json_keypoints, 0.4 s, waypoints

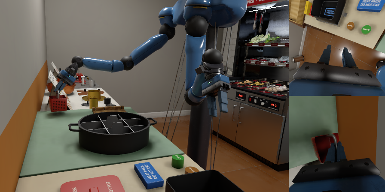R 803 -60 940, 53 38 -75, 76 17 62, 8. L 203 670 1006, 16 59 -79, 26 -80 -55, 38. Base. Camera 656 1339 1210, -26 -94 -21, -97 26 4
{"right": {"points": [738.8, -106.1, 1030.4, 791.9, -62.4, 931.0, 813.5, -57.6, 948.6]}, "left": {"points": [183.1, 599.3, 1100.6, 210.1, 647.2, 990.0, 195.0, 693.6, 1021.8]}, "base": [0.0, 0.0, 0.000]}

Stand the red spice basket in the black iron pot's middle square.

{"right": {"points": [641.3, 17.6, 1077.5, 699.6, 59.4, 980.8, 714.9, 62.2, 993.3]}, "left": {"points": [182.0, 599.6, 1100.7, 209.1, 647.5, 990.1, 194.0, 693.9, 1021.9]}, "base": [-0.1, 0.0, 0.000]}
